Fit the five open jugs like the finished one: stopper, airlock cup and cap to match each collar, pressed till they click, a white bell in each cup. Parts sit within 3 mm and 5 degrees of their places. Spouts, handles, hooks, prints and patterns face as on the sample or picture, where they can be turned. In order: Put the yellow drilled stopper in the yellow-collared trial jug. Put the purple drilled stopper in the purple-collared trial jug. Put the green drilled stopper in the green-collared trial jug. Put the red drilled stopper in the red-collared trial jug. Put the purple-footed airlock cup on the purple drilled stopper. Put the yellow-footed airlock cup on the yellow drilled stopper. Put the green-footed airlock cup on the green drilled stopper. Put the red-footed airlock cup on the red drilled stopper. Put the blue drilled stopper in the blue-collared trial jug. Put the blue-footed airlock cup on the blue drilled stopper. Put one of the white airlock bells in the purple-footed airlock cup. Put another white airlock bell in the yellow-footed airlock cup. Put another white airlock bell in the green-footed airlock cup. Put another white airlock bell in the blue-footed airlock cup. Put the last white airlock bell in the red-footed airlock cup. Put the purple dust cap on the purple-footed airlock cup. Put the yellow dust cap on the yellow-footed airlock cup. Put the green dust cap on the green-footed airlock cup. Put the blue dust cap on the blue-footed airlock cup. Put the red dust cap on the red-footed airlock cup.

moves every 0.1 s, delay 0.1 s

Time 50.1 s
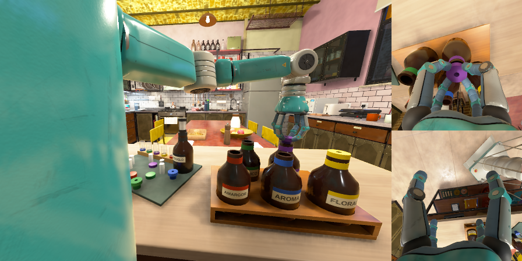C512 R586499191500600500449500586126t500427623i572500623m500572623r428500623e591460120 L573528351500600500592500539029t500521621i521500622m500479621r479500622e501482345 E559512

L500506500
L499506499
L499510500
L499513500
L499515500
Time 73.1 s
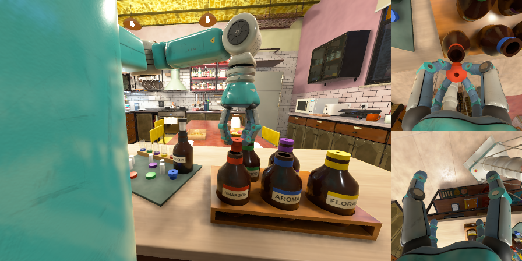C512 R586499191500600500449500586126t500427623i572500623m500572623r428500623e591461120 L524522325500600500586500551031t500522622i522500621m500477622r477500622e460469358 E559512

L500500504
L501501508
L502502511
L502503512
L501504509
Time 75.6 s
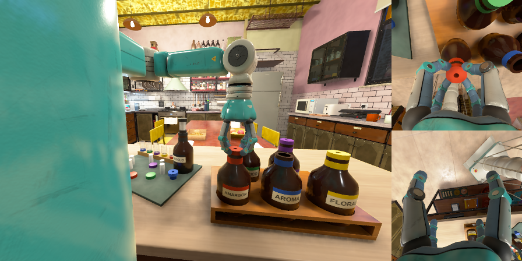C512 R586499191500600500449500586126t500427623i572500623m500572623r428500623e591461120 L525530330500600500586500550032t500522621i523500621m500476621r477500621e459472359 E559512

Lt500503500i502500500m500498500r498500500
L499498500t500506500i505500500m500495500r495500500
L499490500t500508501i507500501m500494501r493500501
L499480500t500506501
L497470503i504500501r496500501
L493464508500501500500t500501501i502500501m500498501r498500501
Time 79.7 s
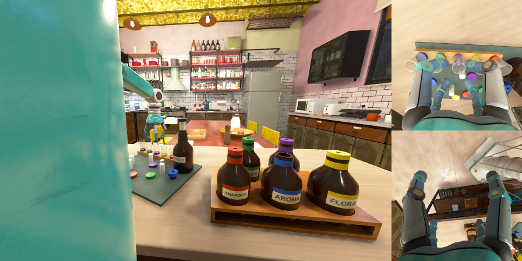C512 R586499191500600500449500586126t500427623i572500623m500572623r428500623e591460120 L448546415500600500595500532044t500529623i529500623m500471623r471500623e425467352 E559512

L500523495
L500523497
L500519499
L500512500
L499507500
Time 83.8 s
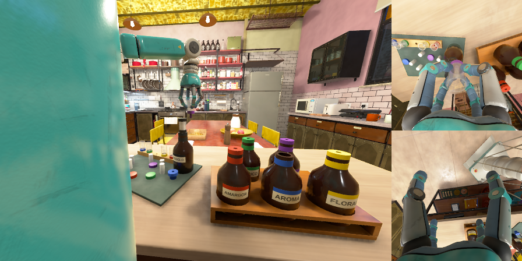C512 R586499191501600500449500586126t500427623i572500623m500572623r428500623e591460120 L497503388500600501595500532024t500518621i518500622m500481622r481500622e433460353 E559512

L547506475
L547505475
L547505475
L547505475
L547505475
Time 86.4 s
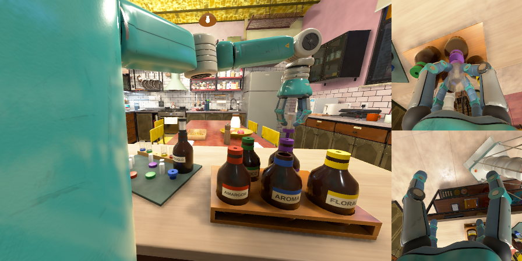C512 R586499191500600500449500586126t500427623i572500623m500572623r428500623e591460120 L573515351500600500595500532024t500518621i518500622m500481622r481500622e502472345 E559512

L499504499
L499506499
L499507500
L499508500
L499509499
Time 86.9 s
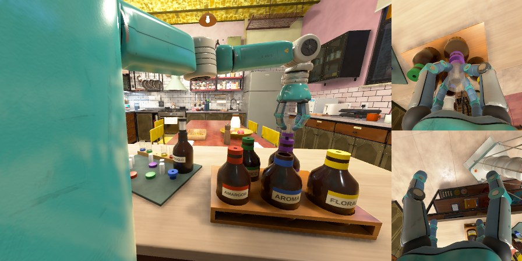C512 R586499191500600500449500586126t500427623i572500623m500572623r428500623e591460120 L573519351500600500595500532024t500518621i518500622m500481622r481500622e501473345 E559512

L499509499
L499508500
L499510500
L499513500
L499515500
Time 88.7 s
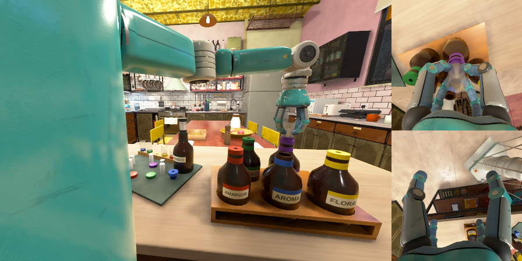C512 R586499191501600500449500586126t500427623i572500623m500572623r428500623e591460120 L574522351501600500595499532025t500519621i519500621m500481622r481500622e501475346 E559512

Lt500503500i502500500m500498500r498500500
Lt500503499i503500499m500497499r497500499
L499498500t500507500i507500500m500493500r493500500
L500490500t500506501i507500501m500493501r492500501
L500479499r494500501
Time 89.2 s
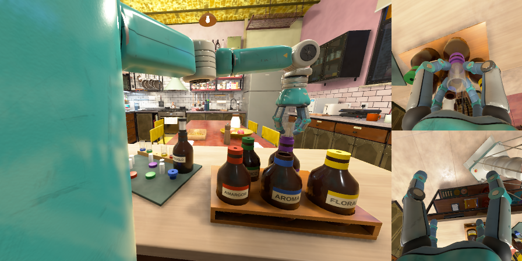C512 R586499191500600500449500586126t500427623i572500623m500572623r428500623e591460120 L573521351500600500595500532037t500526621i524500622m500476622r476500622e501475345 E559512

L499468499t500502501m500497501
L498459500t500501501
L494453503i501500501
L487451506m500499500
L473461513
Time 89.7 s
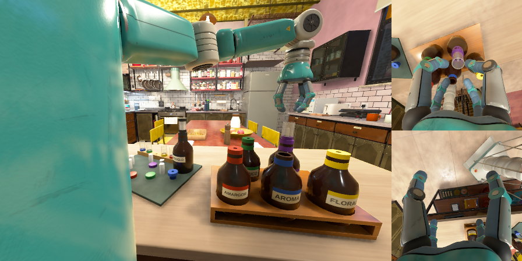C512 R586499191500600500449500586126t500427623i572500623m500572623r428500623e591460120 L572502352500600500595500532044t500529623i529500623m500472623r471500623e502466344 E559512

L461474518
L454490522
L452502523
L451507523
L452508523
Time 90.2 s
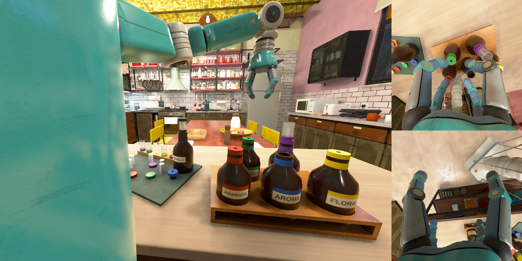C512 R586499191500600500449500586126t500427623i572500623m500572623r428500623e591460120 L550494362501600500595499532045t500529623i529500623m500471623r471500623e484462352 E559512

L452509523e453500510
L452510523
L451509523
L452509524
L452509524
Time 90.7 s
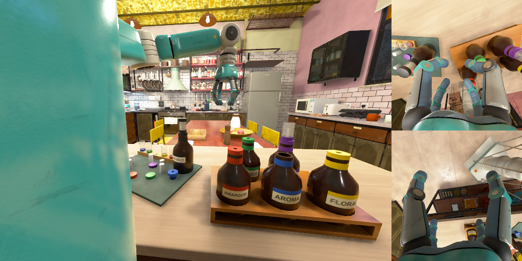C512 R586499191500600500449500586126t500427623i572500623m500572623r428500623e591460120 L524500375501600500595499532045t500529623i529500623m500471623r471500623e458463357 E559512

L451509523
L452509523
L452509523500500501500
L452509523
L452509524
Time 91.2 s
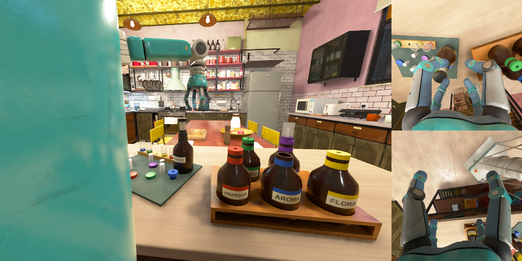C512 R586499191500600500449500586126t500427623i572500623m500572623r428500623e591461120 L499506388500600500595500532045t500529623i529500623m500471623r471500623e437462355 E559512

L451508524
L451509523
L453511523
L455515522
L459524520
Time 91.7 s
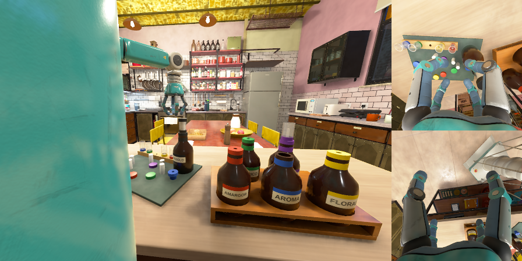C512 R586499191500600500449500586126t500427623i572500623m500572623r428500623e591461120 L474512401500600500595500532045t500529623i529500623m500471623r471500623e424459349 E559512

L465534517
L475543512
L485548506
L493544502
L498535500
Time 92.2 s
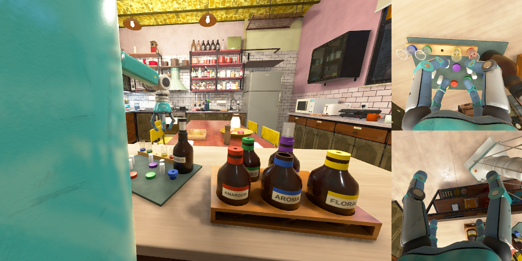C512 R586499191500600500449500586126t500427623i572500623m500572623r428500623e591461120 L460533408500600500595500532045t500529623i529500623m500471623r471500623e422461349 E559512

L500526500
L499517500
L499508499
hold
hold
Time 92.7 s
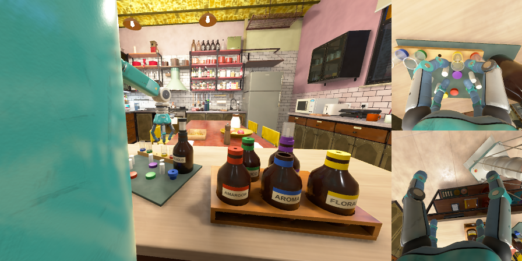C512 R586499191500600500449500586126t500427623i572500623m500572623r428500623e591460120 L460544408500600500595500532045t500529623i529500623m500471623r471500623e424465351 E559512

L500498500
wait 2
L500505499
L500513499
L500520499
L500524499
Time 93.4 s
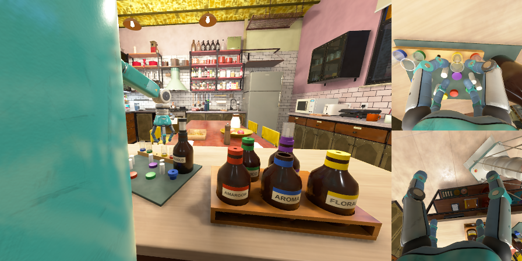C512 R586499191500600500449500586126t500427623i572500623m500572623r428500623e591461120 L460547408500600500595500532045t500529623i529500623m500471623r471500623e424466351 E559512

L500522499
L499518499
L499512500e505503502
L500507500
L501502500
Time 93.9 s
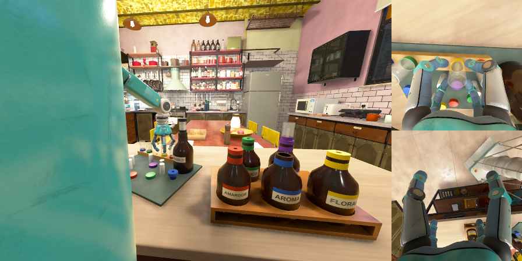C512 R586499191500600500449500586126t500427623i572500623m500572623r428500623e591460120 L460558408500600500595500532045t500529623i529500623m500471623r471500623e427470353 E559512

hold
hold
Lt500496500i495500500m500504500r503500500
Lt500488500i487500500m500511500r511500500
Lt500488500m500511500
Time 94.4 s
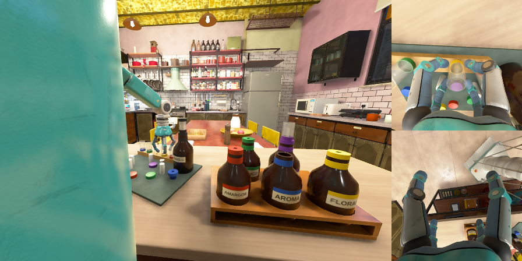C512 R586499191500600500449500586126t500427623i572500623m500572623r428500623e591460120 L460559408500600500595500532041t500527623i527500623m500472623r472500623e427470353 E559512

Lt500495500i494500499m500510500r510500500
Li498500499m500501500r502500500
Lt500487493i480500489m500519490r518500491
Lt500474484i464500475m500534476r533500477
Lt500471480i461500469m500538469r538500470
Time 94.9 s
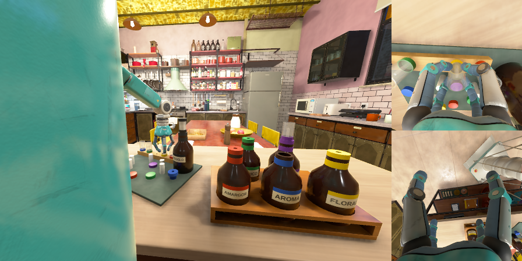C512 R586499191500600500449500586126t500427623i572500623m500572623r428500623e591460120 L460558408500600500595500532026t500519623i519500623m500480623r480500623e427470353 E559512

Li461500469m500538470
Lt500472480m500538470r538500470
Lt500471480i461500468m500539469r538500469
Li460500467m500539468
Lt500471479i460500466m500540467r539500468
L499498499t500470478i459500464m500540465r540500466
L499492499m500541464r540500465
L500483500
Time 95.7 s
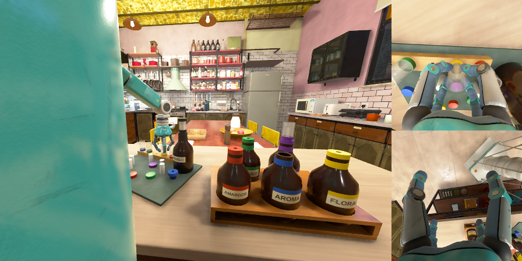C512 R586499191500600500449500586126t500427623i572500623m500572623r428500623e591460120 L460558407500600500595500532024t500518622i518500622m500481622r481500622e427470353 E559512

L500473500
L500464500
L500453500
L500446499
L500443500
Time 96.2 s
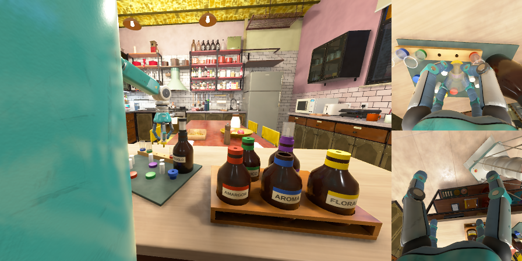C512 R586499191500600500449500586126t500427623i572500623m500572623r428500623e591460120 L460540408500600500595500532024t500518622i518500622m500481622r481500622e424464350 E559512

L500443500
L500444500
L501443500
L507446495
L515451489
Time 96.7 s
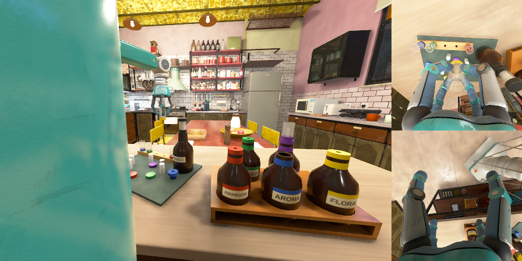C512 R586499191500600500449500586126t500427623i572500623m500572623r428500623e591460120 L460509407500600500595500532024t500518622i518500622m500481622r481500622e421457347 E559512

L528467481
L539483473
L545494469
L546499468
L546501468
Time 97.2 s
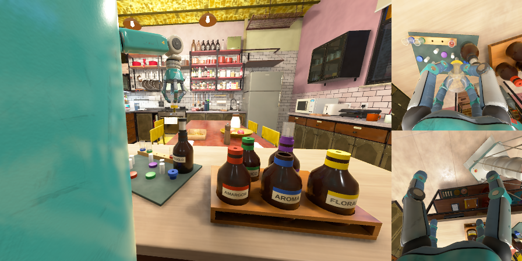C512 R586499191500600500449500586126t500427623i572500623m500572623r428500623e591460120 L478498394500600500595500532024t500518622i518500622m500481622r481500622e424457348 E559512

L546501468
L546500467e523503510
L545500467
L545500467
L545501468
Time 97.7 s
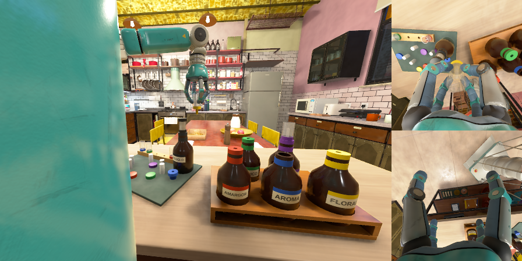C512 R586499191500600500449500586126t500427623i572500623m500572623r428500623e591460120 L503498377499600501595500532024t500518622i518500622m500481622r481500622e435459353 E559512

L546500468
L546500467499500499500
L545500468
L545500468
L545500468
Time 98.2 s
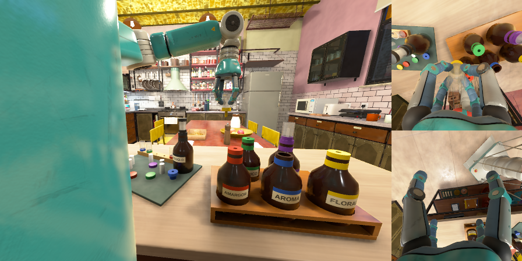C512 R586499191500600500449500586126t500427623i572500623m500572623r428500623e591460120 L528499360500600500595500532024t500518622i518500622m500481622r481500622e455463357 E559512

L546501467
L545500468
L545500468
L545500468
L545500467e547497480
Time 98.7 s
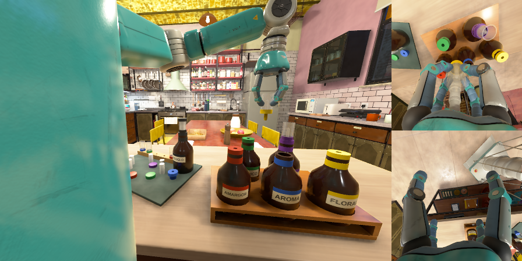C512 R586499191501600500449500586126t500427623i572500623m500572623r428500623e591460120 L553500342500600500595500532024t500518622i518500622m500481622r481500622e481465354 E559512

L544500468
L544501468
L544504468
L541509470
L530518478
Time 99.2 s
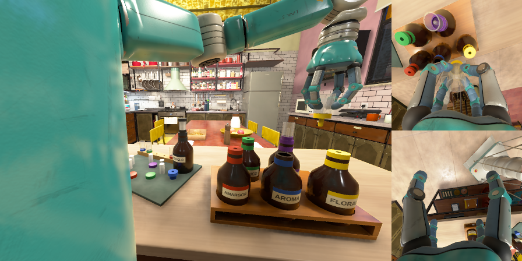C512 R586499191501600500449500586126t500427623i572500623m500572623r428500623e591460120 L577502325500600499595500532024t500518622i518500622m500481622r481500622e506464340 E559512

L516525488
L506524496
L501517499
L499508499
hold
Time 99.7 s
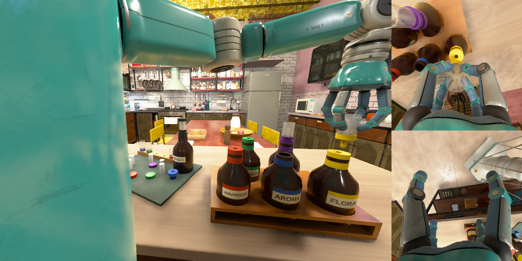C512 R586499191500600500449500586126t500427623i572500623m500572623r428500623e591460120 L584513320500600500595500532024t500518622i518500622m500481622r481500622e514470334 E559512

hold
hold
L501500503
L502502506501500500500
L501503505
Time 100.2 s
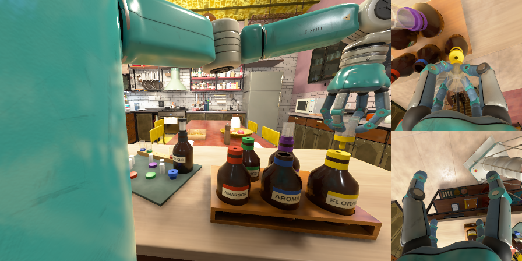C512 R586499191500600500449500586126t500427623i572500623m500572623r428500623e591460120 L584514321500600500595500532024t500518622i518500622m500481622r481500622e514470334 E559512

L501503503
L500503501
L499503500
L499504500
L499505499
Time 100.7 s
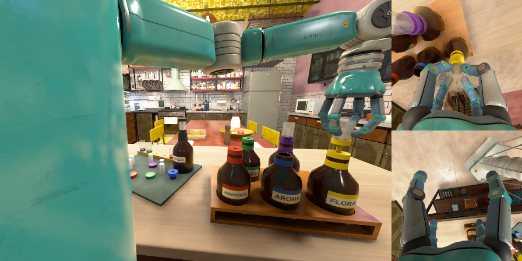C512 R586499191500600500449500586126t500427623i572500623m500572623r428500623e591460120 L585517323500600500595500532024t500518622i518500622m500481622r481500622e514471334 E559512

L499507499
L499508499
L499509499
L499509499
L500508500
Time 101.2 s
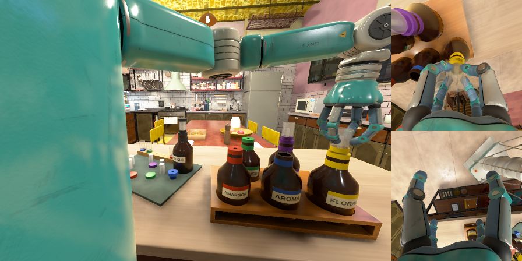C512 R586499191500600500449500586126t500427623i572500623m500572623r428500623e591460120 L585521322500600500595500532024t500518622i518500622m500481622r481500622e514474334 E559512

L499510500
L499514500
L499517501
L499517500
hold
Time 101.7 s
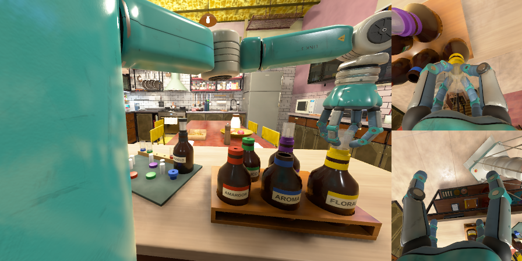C512 R586499191501600501449500586126t500427623i572500623m500572623r428500623e591461120 L586522323502600501595498532023t500518622i518500622m500481621r481500621e514475335 E559512

hold
L499507500t500476484i465500475m500533477r533500477
L499499500t500491496i486500494m500513495r513500495
L499498500t500501500i500500501m500500501r500500501
Lt500502500i502500500m500499500r499500500
Lt500503499i502500499m500498499r498500499
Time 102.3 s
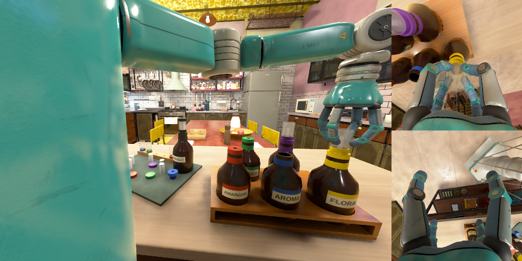C512 R586499191500600500449500586126t500427623i572500623m500572623r428500623e591460120 L585521322500600500595500532026t500519622i519500623m500480623r480500622e514474334 E559512

L499498500t500503499i503500499m500497499r497500499
L500490500t500507500i509500500m500492500r493500500
L500479500t500507501r492500501
L499467499m500495501r495500501
L498459500i502500500
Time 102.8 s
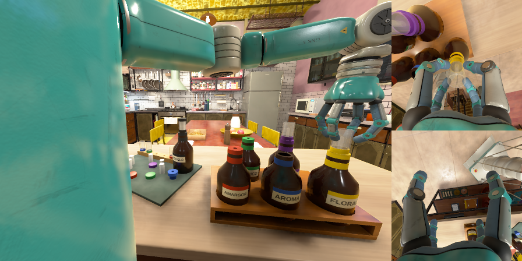C512 R586499191500600500449500586126t500427623i572500623m500572623r428500623e591460120 L585518322500600500595500532040t500526622i526500623m500473622r474500622e514472334 E559512

L494452504
L487451508
L474459516
L463472523e468482524
L456488528e458489530
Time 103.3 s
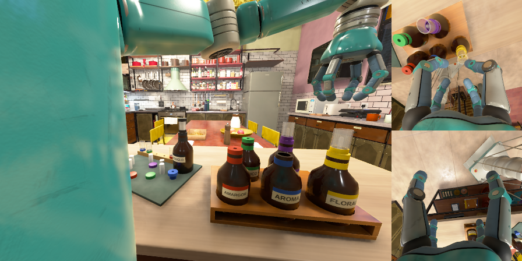C512 R586499191500600500449500586126t500427623i572500623m500572623r428500623e591460120 L579495326500600500595500532044t500529623i529500623m500471623r471500623e510461336 E559512

L454499529499501500500e457497530
L454505529
L454506529
L454507529
L454506530
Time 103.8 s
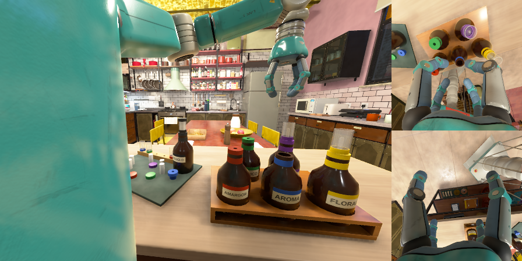C512 R586499191500600500449500586126t500427623i572500623m500572623r428500623e591460120 L555494342501600500595499531044t500529623i529500623m500471623r471500623e486459351 E559512

L454506530500501501500
L454506529
L454506529
L453506530
L453506530
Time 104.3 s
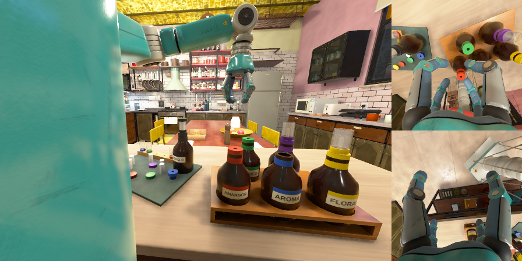C512 R586499191500600500449500586126t500427623i572500623m500572623r428500623e591460120 L531498358500600500595500530044t500529623i529500623m500471623r471500623e460461357 E559512

L454506530
L454506529500501500500
L454506529
L454506530
L454506530
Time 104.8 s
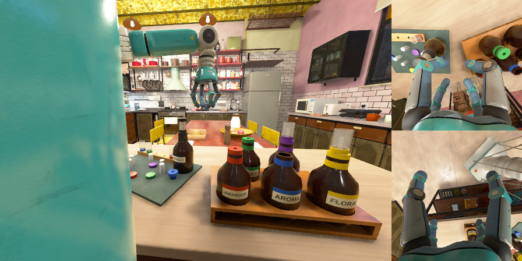C512 R586499191500600500449500586126t500427623i572500623m500572623r428500623e591460120 L506502375500600500596500529044t500529623i529500623m500471623r471500623e438460354 E559512

L454507530
L454507530
L453506529501501500500
L454506529
L454506530
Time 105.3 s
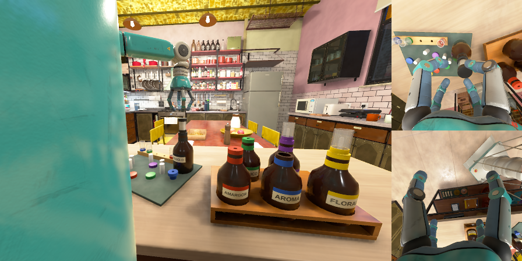C512 R586499191500600500449500586126t500427623i572500623m500572623r428500623e591460120 L482506391500600500596500529044t500529623i529500623m500471623r471500623e423457348 E559512

L454506530
L453506530
L453507529500500501500
L454508529
L456512529501501501500
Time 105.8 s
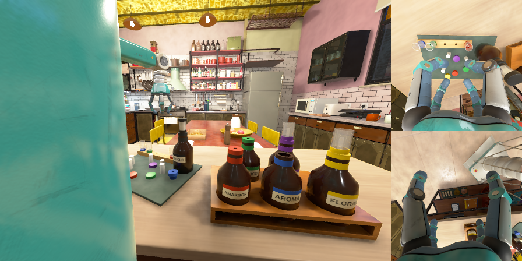C512 R586499191500600500449500586126t500427623i572500623m500572623r428500623e591460120 L457510407500600500596500529044t500529623i529500623m500471623r471500623e419457346 E559512

L460521526
L465531522
L475541515
L485547509500501500500
L493544504
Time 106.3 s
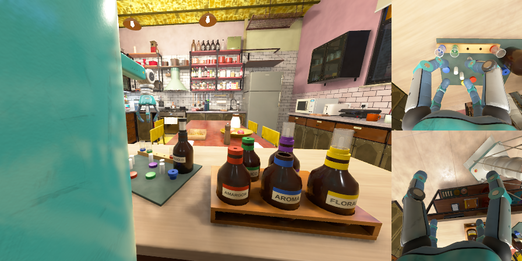C512 R586499191500600500449500586126t500427623i572500623m500572623r428500623e591460120 L438525420500600500596500528044t500529623i529500623m500471623r471500623e423463350 E559512

L497537501
L499527499
L500517499
L500508499
L500501500
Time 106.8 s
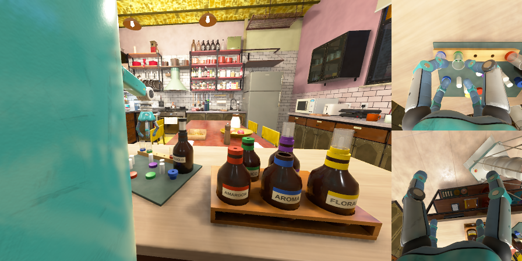C512 R586499191500600500449500586126t500427623i572500623m500572623r428500623e591460120 L436543421500600500596500527044t500529623i529500623m500471623r471500623e426470352 E559512

hold
hold
L501505498
L501513497
L501520497e505505503
